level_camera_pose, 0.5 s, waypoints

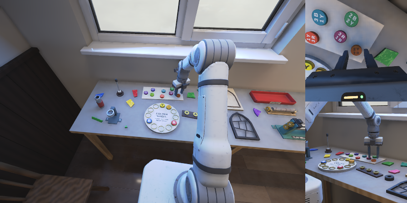R 193 643 630, 0 100 -1, 90 1 44, 41. Camera 1442, 0 76 65, 100 0 0
R548661408500600499590501544041

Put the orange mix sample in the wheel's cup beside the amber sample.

R548664408500600499590501544041
